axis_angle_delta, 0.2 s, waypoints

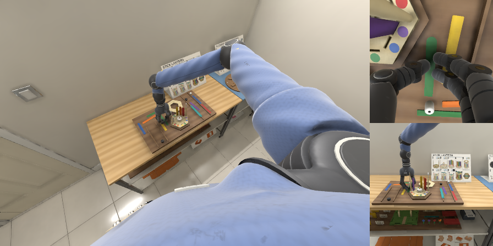R 757 -82 42, -1 0 -100, -28 96 0, 3, tips 0 -14 176, 15 12 178, -15 12 178. Base. Head -20 55. Camera 126 -29 887, 53 -19 -82, -34 -94 0

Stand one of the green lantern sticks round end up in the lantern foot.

position: 0.0 0.0 0.0; gripper: 0.0; thumb: 0.0 0.4 0.0; index: 0.0 -0.5 0.0; middle: 0.0 -0.5 0.0
base: 0.0 0.0 0.0
head: 0.1 0.0
